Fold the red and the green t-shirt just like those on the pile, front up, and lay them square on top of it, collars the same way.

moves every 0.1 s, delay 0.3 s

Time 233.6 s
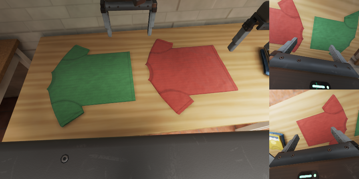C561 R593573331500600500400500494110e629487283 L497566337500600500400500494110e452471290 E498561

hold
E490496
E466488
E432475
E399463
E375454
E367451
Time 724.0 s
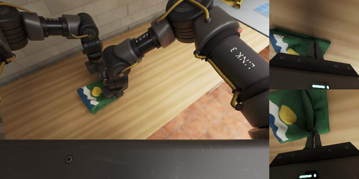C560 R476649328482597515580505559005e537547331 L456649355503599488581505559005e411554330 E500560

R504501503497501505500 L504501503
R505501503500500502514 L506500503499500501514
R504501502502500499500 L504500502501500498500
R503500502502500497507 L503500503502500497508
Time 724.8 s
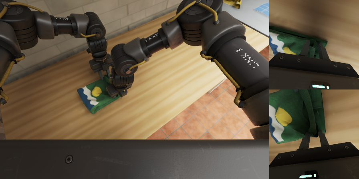C560 R479650330480597515580508559032e543549333 L459650357501599485580508559032e418554332 E500560

R505501503 L504500503
R504500503501500499507 L504500503501500499507
R504500503 L505500503
R505500503500500499507 L505501503500500499507
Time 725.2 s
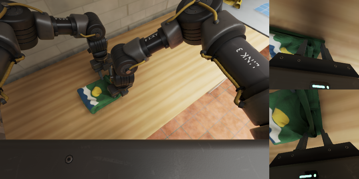C560 R480650331481597516580506559046e543549333 L460650358502599487581506559046e417554331 E500560

R505500503500500499500 L505501503500500499500
R504500503 L504500503
hold
R501500500
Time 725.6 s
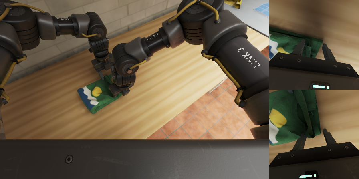C560 R482650333482597517581504559060e544548333 L462651359504599487581505559060e419555332 E500560

hold
hold
R500500500
hold
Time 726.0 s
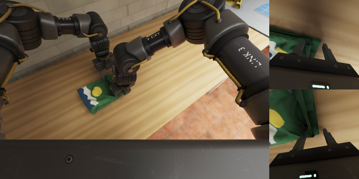C560 R483650333483597517581504559060e544548333 L463651360504599488581504559060e420555332 E500560

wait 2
R500499500501500500500
R500498500 L501500500499500499500
R499496500502500500500 L501500500498500498500
R499494501503500501500 L500501499498500498500
R498493501504500502500 L500501499498500497500
R498493502504500502500 L500501499497500497500
